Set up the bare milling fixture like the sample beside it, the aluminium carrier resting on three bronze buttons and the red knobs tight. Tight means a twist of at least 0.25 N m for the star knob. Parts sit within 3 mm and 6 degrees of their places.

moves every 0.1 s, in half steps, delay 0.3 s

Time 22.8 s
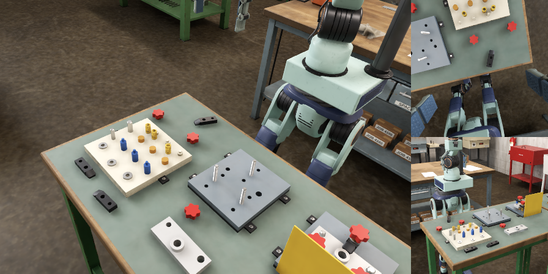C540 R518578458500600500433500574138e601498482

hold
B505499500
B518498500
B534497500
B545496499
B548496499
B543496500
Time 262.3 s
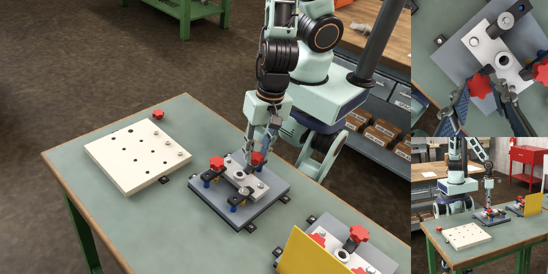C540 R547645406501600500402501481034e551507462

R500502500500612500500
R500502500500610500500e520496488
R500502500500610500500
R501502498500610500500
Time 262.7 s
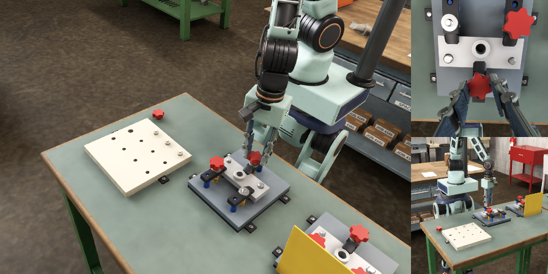C540 R547645406500600500420500561034e558505458

R501502498500612500500
R501502498500610500500
R501502498500608500500
R501502498500608500500
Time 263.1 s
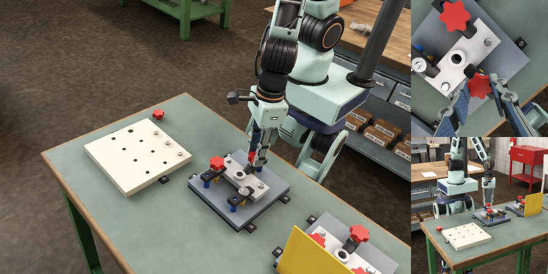C540 R547645406500600500493500600034e563504455

R501502498500612500500
R501502498500612500500
R501504498500608500500
R501504498500610500500e509500491
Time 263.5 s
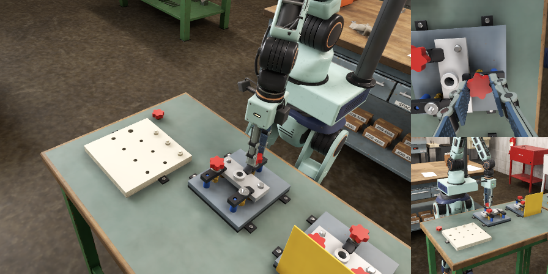C540 R547645406500600501577499564034e569503452

R501504498500602500500
R501504498500566500500
hold
hold
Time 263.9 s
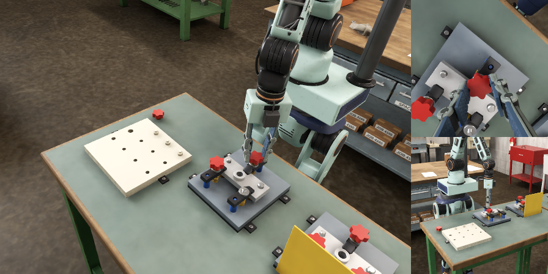C540 R547645406500600501600500499034e572503450

hold
R501504498500498500519
hold
hold
R500500500
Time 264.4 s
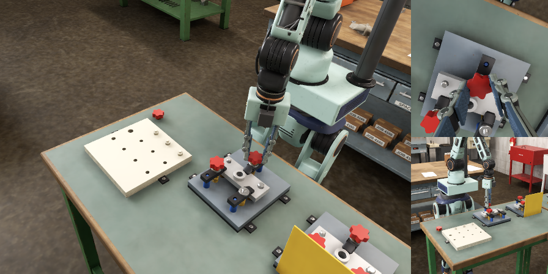C540 R547645406500600501598500479034e573503450

hold
hold
R500500500500474500500
R500500500500426500500
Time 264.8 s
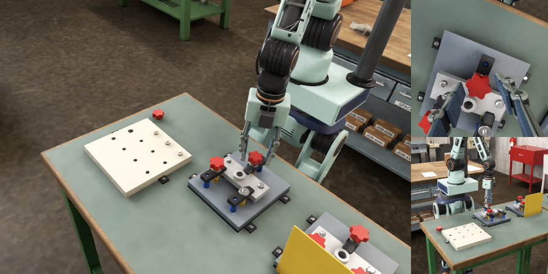C540 R547645406500600501598500480053e573503449

R500500500500394500500
R500500500500382500500
R500500500500380500500
R500500500500380500500
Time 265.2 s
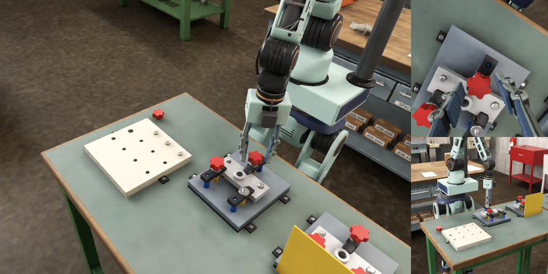C540 R547645406500600501599500516053e571503450

R500500500500382500500e475502514
R499500502500382500500
R499500502500384500500
R500500500500384500500
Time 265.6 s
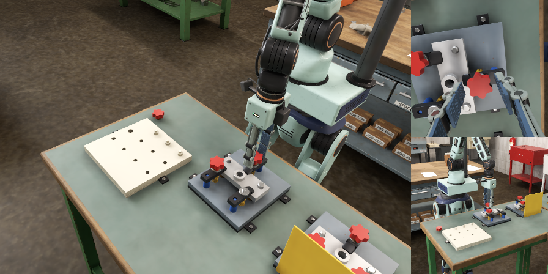C540 R547645406500600500558500581053e568503452

R501500498500380500500
R500502500500380500500e468508515
R500502500500380500500
R500500500500382500500
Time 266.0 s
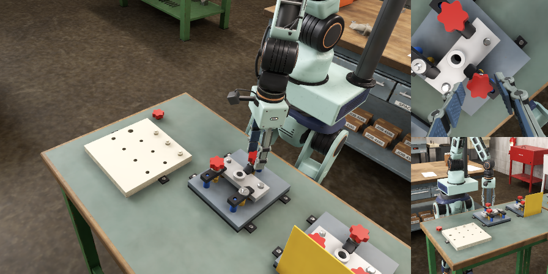C540 R547645406500600500474500596053e563504455

R500500500502384501500
R500500500502384501500e463514520
R500500500500380500500
R500500500500382500500
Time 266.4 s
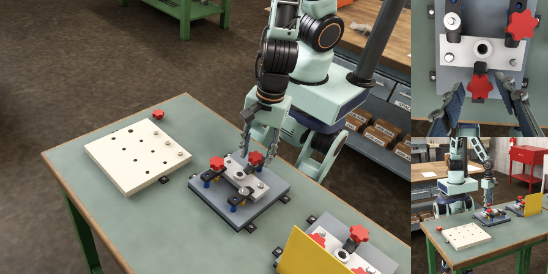C540 R547645406500600500404500529053e555506459

R500500500500382500500
R500500500501382498500
R500500500500382500500e449528526
R500500500500384500500
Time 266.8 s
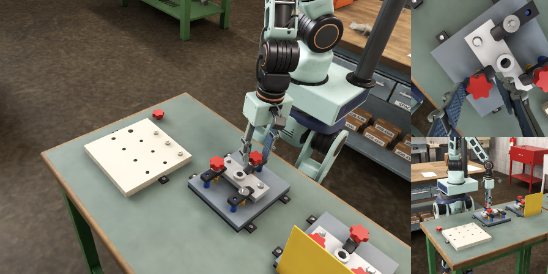C540 R547645406500600500412500452053e549508463

R500500500500382500500
R500502500500382500500
R500502500500382500500
R500500500500380500500e449546521
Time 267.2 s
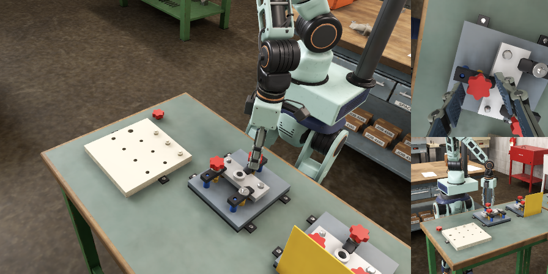C540 R547645406500600500494500400053e536516470

R500500500500382500500
R500500500500382500500
R500500500500410500500
R500500500500458500500
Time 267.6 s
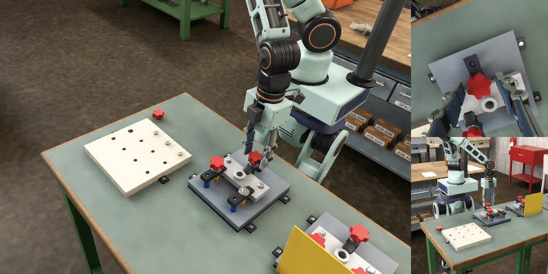C540 R547645406500600500566500425053e527523474

hold
hold
R500502500500502500460
R500500500500500500460
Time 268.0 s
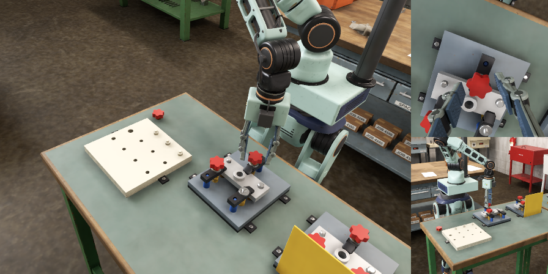C540 R547645406500600500598500480053e521530476

R500500500500500500460
R500500500500500500460
R502500501500500500490
R502500501500500500490
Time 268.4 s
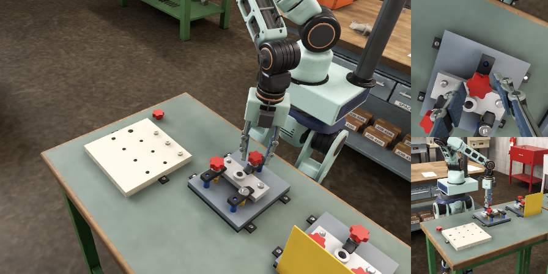C540 R547645406500600500598500480043e521530476

R502500501500508500490e500502500
R502500501500548500500e513486496
R502502501500592500500
R502502501500612500500
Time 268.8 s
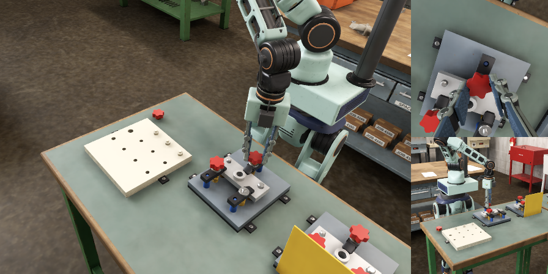C540 R547645406500600500598500480034e521529476

R502502501500616500500
R502502501500616500500e544460480
R502502501500616500500
R502500501500612500500
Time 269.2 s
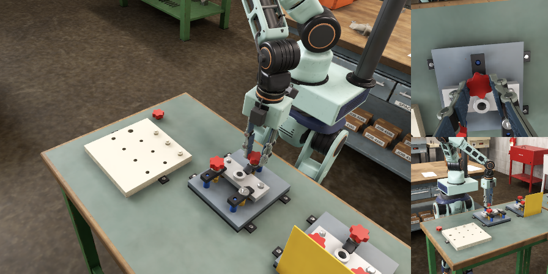C540 R547645406500600500572500430034e527524474

R502500501500616500500
R503500499500614500500
R503500499500614500500e543476477
R503500499500614500500
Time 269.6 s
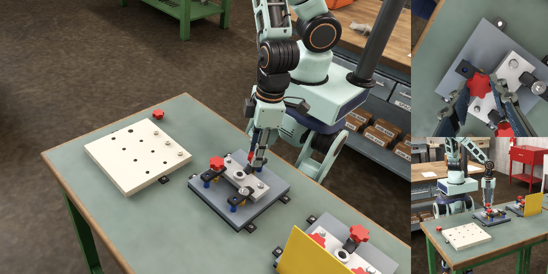C540 R547645406500600500492500400034e537515469

R503500499500614500500
R501500498500612500500
R501500498500612500500
R501500498500614500500
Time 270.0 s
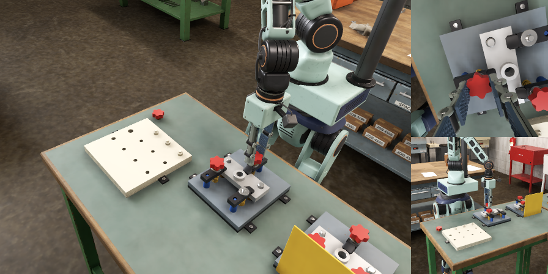C540 R547645406501600500419501441034e547509464

R501500498500616500500e529490483
R501500498500612500500
R501500498500614500500
R500500500500614500500
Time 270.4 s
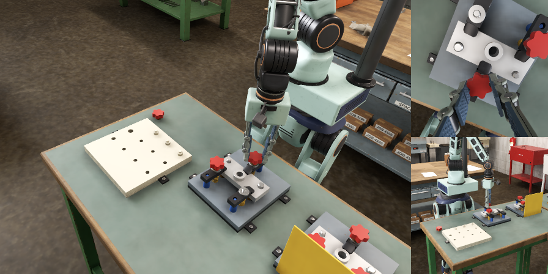C540 R547645406501600500403500524034e556506459

R500500500500614500500
R500500500500614500500
R500500500500616500500
R500500500500616500500e515498492
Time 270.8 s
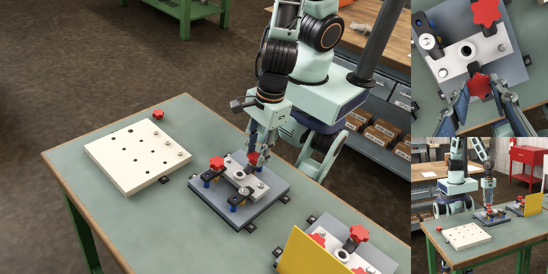C540 R547645406501600500455500589034e562504456

R500500500500612500500
R499500502500604500500
R499500502500594500500
R499500502500580500500
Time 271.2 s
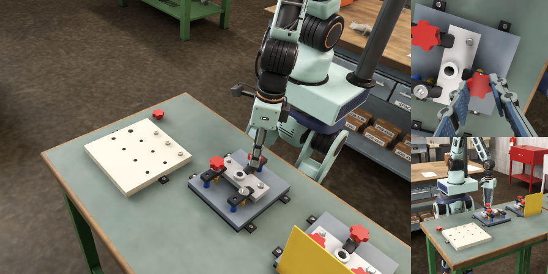C540 R547645406500600500539499592034e566503453

R499500502500568500500
R501500503500552500500
R501500503500538500500
R501500503500524500500
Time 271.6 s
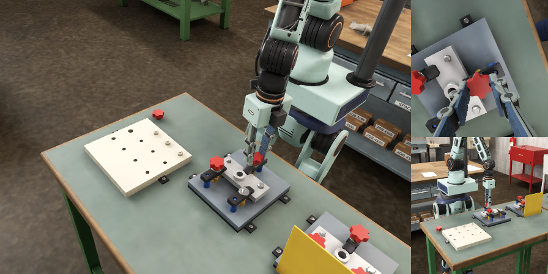C540 R547645406500600500592499539034e570503451

hold
hold
R501500503500504500519
hold
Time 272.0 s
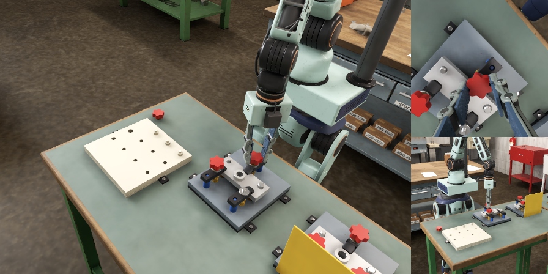C540 R547645406500600500598499518034e571503450

hold
hold
hold
hold
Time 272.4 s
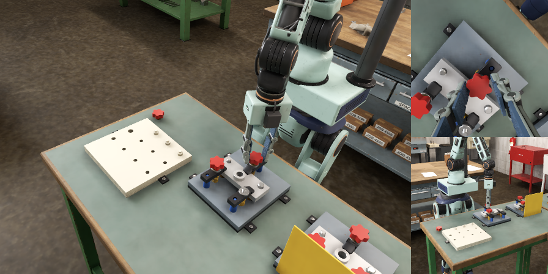C540 R547645407501600501599499517046e571503450

R500490500
R500478500
R496464504
R487458512500498500503
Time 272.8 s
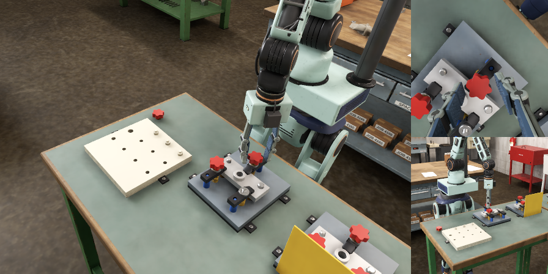C540 R547645407500600501599499516053e571503450

R470466529500490500500
R452484546500480500500
R436504560500458500500
R428516567502436501500
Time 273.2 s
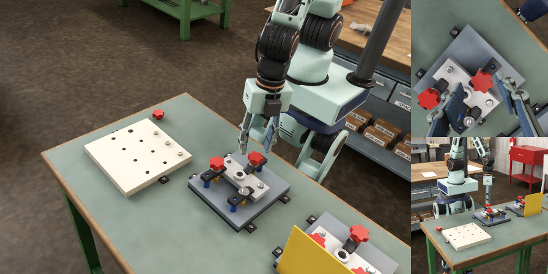C540 R544637410500600500598500519056e575500458

R427520569502418501500
R428520567502402501500
R430522568502394501500e450510524
R432522564502394501500
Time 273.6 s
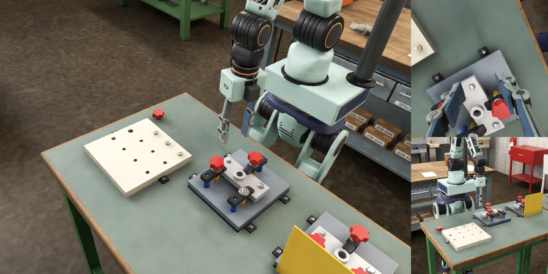C540 R529639423501600500580499559056e570501461

R432520564500396500500
R432520564500396500500
R432522569501394503500
R434522565501396503500
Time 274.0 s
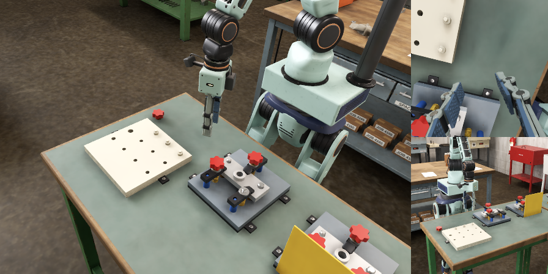C540 R514644438501600500514500599056e558503467

R432520564502394501500
R432520564502398501500
R430522568500402500500e450534569
R430522568500410500500e453538571
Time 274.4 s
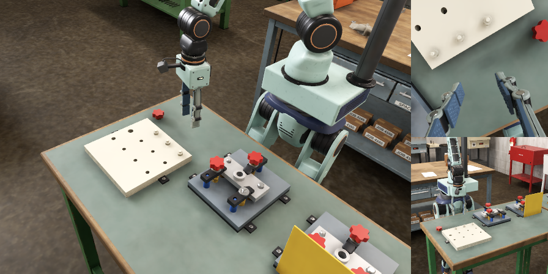C540 R501648450501600500447500585056e549507474

R435520563502430501500e461536559
R444516553501454503500e469530543
R456514543501474503500
R465512534500488500500
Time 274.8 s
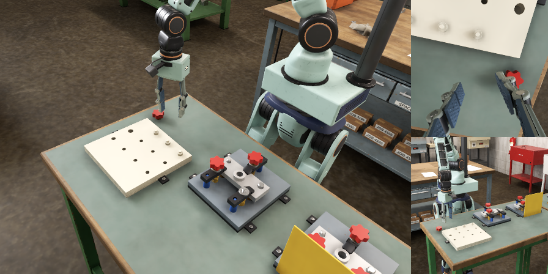C540 R486653465501600500405501530056e538515488

R477508524
R485504512501498503500
R495500506
hold
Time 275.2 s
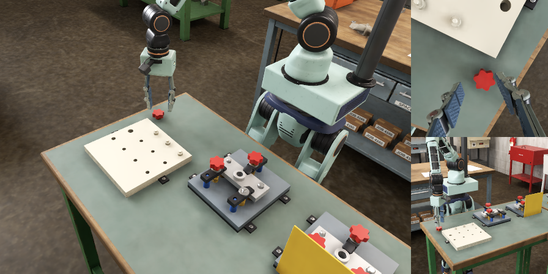C540 R477656474501600500401501513056e532521496

R500500500
hold
R501502498
R501508498
R502516496
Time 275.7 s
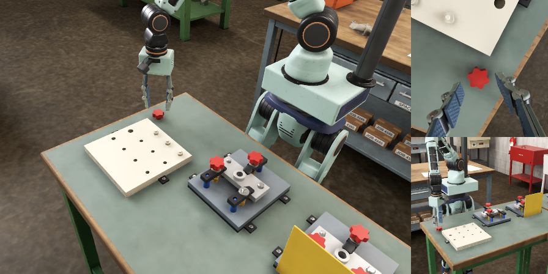C540 R476656475500600501401500512056e532521497

R502526496501500498500
R501532498
R500528500
R498518499
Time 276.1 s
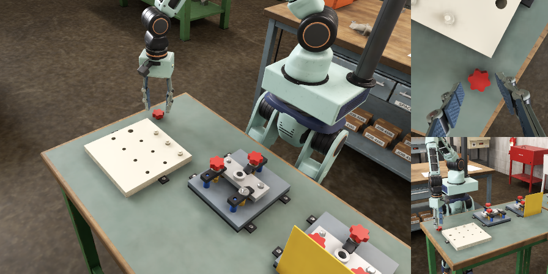C540 R476658474500600501401500512056e531522496

R500508500
hold
hold
R500500500500500500460
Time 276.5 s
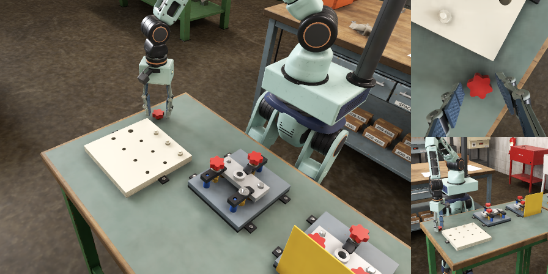C540 R476664474501600501401501512056e527526496

R500500500500500500460
R500500500500500500460
R500500500500500500460
R500500500500500500462
hold
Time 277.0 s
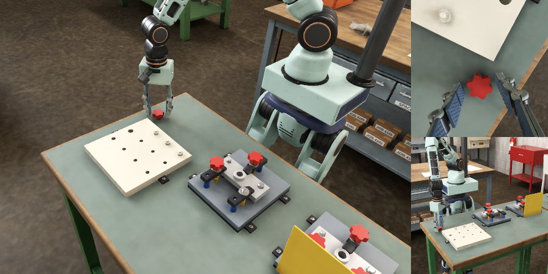C540 R476664474501600501401501512044e527526496

hold
hold
R500490500
R501478498
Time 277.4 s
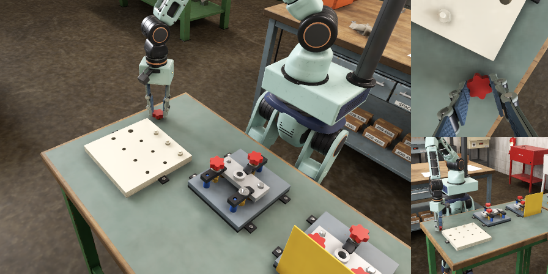C540 R476664474501600501401501512034e527526496

R506462492
R514448480500496500500
R528444458498482499500
R541448440498464499500
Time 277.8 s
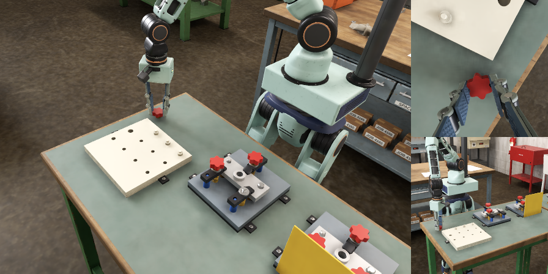C540 R476662474500600501401500512034e528524496

R548458426501442498500
R555468418501422498500
R554476420501408498500e515490496
R549480424498400499500
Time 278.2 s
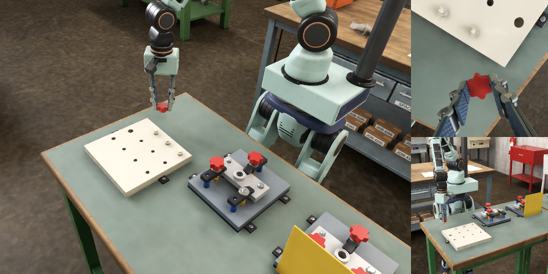C540 R482650466500600500400500499034e536516493

R547482429499400497500
R548484428499398497500
R548484428499398497500
R549482429498396499500
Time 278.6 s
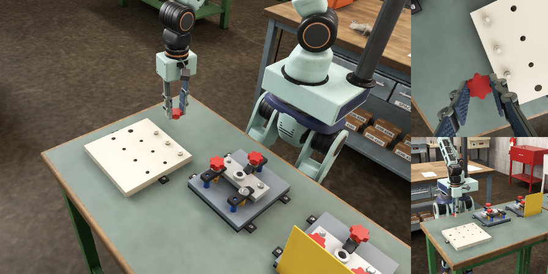C540 R493644449500600501422501437034e540513491

R548482428498398499500
R548484426499398497500
R548484428499398497500e467524495
R548482426498396499500e464528491
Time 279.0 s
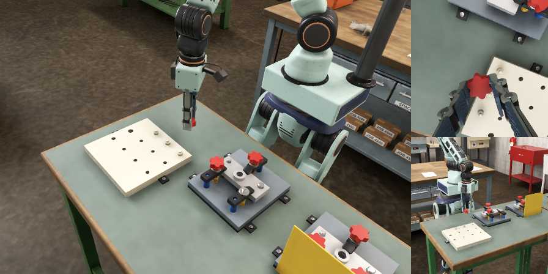C540 R504640433500600501490501401034e539514490

R548482428500398500500e464528482
R548482428500398500500
R549482424499398497500
R550484427499404497500e454546463
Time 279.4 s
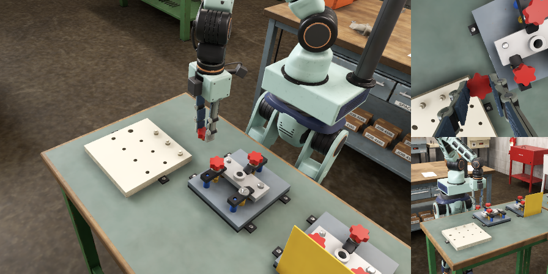C540 R514636417500600501563500423034e533518487

R545488433500424500500e446560464
R540492442500446500500e436584468
R537496445498456499500e423618466
R535506444498468499500e437612451
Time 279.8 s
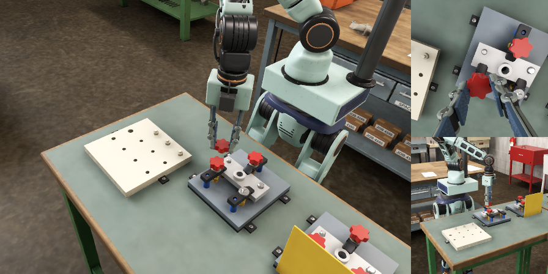C540 R525632400500600501599500488034e524526480

R535520444500478500500e464584437
R529530456500488500500e480564447
R518536478500496500500e488544470
R506528492e495522488
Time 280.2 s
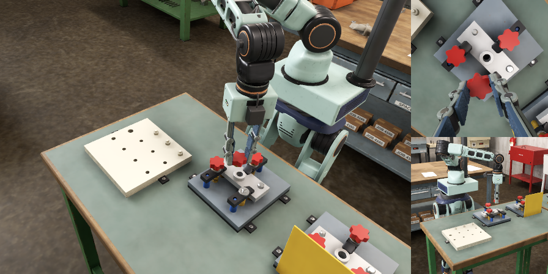C540 R533631388500600500597500523034e510548471

R504520497
R500510500
hold
hold
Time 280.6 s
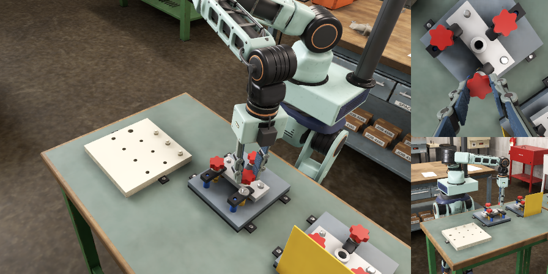C540 R538639381500600501596500529034e507558462

hold
R502506496498498499500
R504512497
R503516499
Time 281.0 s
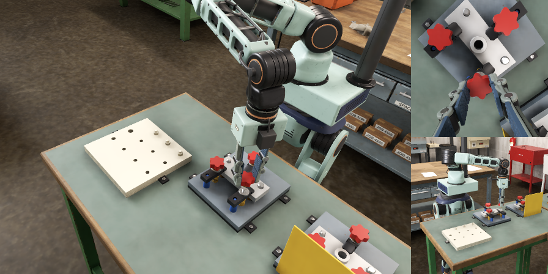C540 R538640381500600501596500528034e507558462

R501516498
R500514500
R500510500
hold
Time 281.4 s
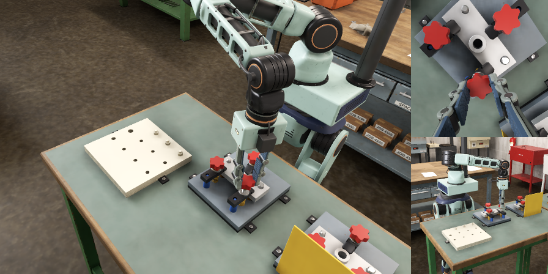C540 R538643381501600500596499529034e507560462

hold
hold
hold
R501502498500546500500e503494495
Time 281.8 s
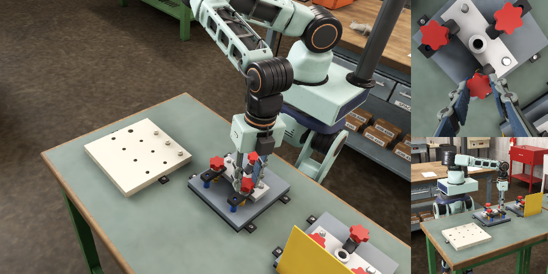C540 R538644381501600500596499529034e507560462

R501504498500594500500
R501504498500610500500e509476496
R501504498500612500500
R501504498500612500500e513470496
R501504498500612500500
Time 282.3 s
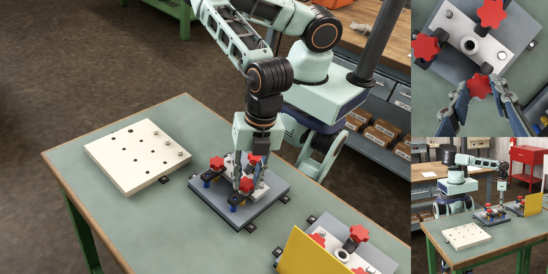C540 R538644381501600500600499496034e507558462

R501504498500614500500e513470496
R500504500500612500500
R500504500500614500500e516468495
R500504500500612500500
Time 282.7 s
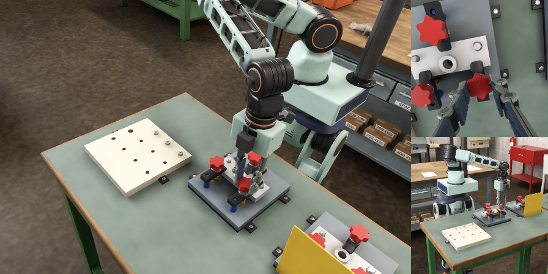C540 R538644381500600500563500423034e510551461

R500504500498612499500e519468494
R500504500500612500500
R500504500498612499500
R500504500498614499500e524466492
